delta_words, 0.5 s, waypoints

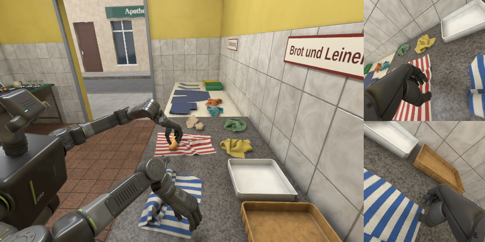R -1 551 419, 0 100 0, 97 0 -23, 27, tips 15 26 124, 21 67 125, 4 67 125, -12 69 121, -27 72 109. L -54 478 808, -1 100 0, -90 -1 -43, 27, tips 15 -26 124, 21 -68 125, 4 -68 125, -13 -69 122, -27 -71 109. Base. Camera 604, -1 41 91, 100 3 0

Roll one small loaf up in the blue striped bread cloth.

R down 5 open 1t500500501i500501500m500501500r500500500l500499500 L right 60 down 26 near 104 cw 22 open 1t500501500i500500500m500500500r500500500l500500500 B500500500
